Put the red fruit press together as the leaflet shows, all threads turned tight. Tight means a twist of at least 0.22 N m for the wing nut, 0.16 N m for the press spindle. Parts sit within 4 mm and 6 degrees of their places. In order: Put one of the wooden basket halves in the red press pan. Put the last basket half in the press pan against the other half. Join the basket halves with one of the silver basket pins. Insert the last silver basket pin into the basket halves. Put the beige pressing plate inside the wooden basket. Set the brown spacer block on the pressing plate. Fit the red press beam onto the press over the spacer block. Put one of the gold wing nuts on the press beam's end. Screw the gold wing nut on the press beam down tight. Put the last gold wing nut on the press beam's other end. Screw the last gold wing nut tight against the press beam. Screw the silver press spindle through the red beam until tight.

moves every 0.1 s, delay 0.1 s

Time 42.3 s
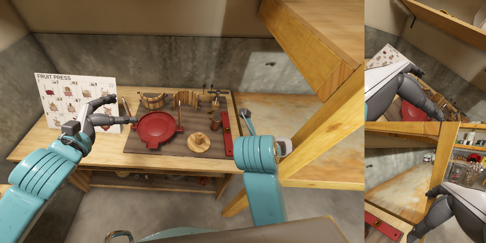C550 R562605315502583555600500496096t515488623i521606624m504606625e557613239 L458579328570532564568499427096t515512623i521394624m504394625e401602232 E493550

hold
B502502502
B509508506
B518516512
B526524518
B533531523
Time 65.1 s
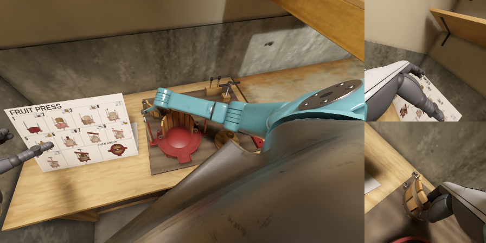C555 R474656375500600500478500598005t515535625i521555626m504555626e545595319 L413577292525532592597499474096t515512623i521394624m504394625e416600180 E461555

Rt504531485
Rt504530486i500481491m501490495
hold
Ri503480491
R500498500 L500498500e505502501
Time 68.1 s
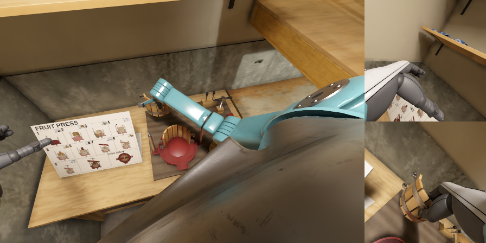C555 R473644376499600501478499598002t516539624i521555625m505556625e539602308 L411577294525532592597499474096t515512623i521394624m504394625e445611193 E461555

R522470467
R525481461499500499500
R527492457
R526501455e532508474
R524510455
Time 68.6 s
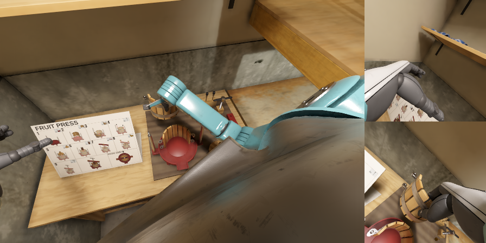C555 R485631358500600500478500598002t516539624i521555625m505556625e551606300 L411577294525532591597499474096t515512623i521394624m504394625e445611193 E461555

R521516455
R518522456
R515526458
R512530460
R511533462
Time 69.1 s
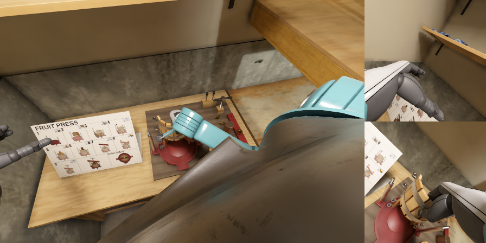C555 R495640335500600500478500598002t516539624i521555625m505556625e567608282 L411577294525532592597499474096t515512623i521394624m504394625e445611193 E461555

R510536464e518495474
R508539469
R506541481
R503540493
R500529504
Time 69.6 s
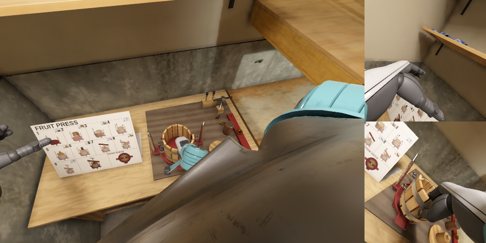C555 R500660318500600500478500598002t516539624i521555625m505556625e575606269 L411577294525532592597499474096t515512623i521394624m504394625e445611194 E461555

R497516510
R498506509
hold
hold
hold
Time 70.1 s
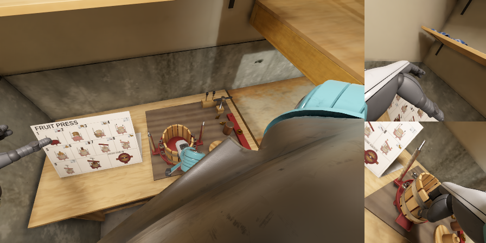C555 R500669320500600500478500598002t516539624i521555625m505556625e572606270 L411577294525532592597499474096t515512623i521394624m504394625e445611193 E461555

R499503502
R498507505500501500500
R498509506
R498510505501501500500
R499510504
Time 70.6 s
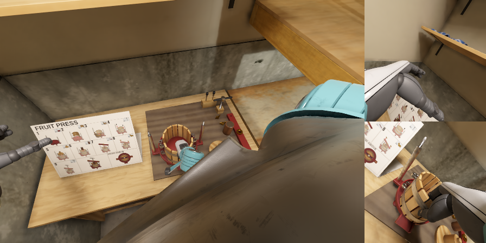C555 R499672322500600500479501598002t516539624i521555625m505556625e571607270 L411577294525532592597499474096t515512623i521394624m504394625e445611193 E461555

R499509503
R499509504
R499508507
R499507509
R498503509
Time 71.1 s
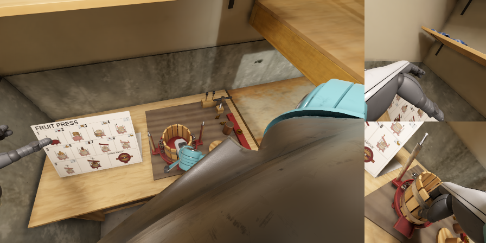C555 R498675325500600500480500598002t515539624i521555625m505556625e569608272 L411577294525532592597499474096t515512623i521394624m504394625e445611194 E461555

R499500504
R500499501
hold
hold
R499500503e500499505
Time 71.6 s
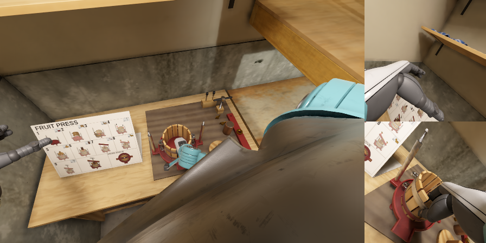C555 R498675327500600500480500598002t515538624i521555625m505556625e568608273 L411577294525532592597499474096t515512623i521394624m504394625e445611194 E461555

R499500505e500500507
R499500506
R500500506
R500500504500501500500
hold
